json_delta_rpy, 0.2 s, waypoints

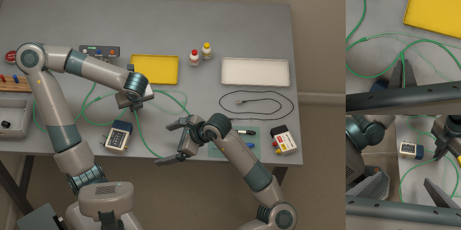R 353 187 96, -43 50 -76, 76 65 0, 128. L 364 420 17, 6 28 -96, 97 -23 0, 7. Camera -59 -518 1634, 28 44 -85, 83 -55 -1

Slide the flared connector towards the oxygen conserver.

{"right": {"position": {"x": -0.2, "y": 0.0, "z": 0.0}}, "left": {"position": {"x": 0.6, "y": -0.4, "z": 0.1}, "rotation": {"roll": -0.2, "pitch": -0.1, "yaw": -0.4}, "grip": 0.04}}
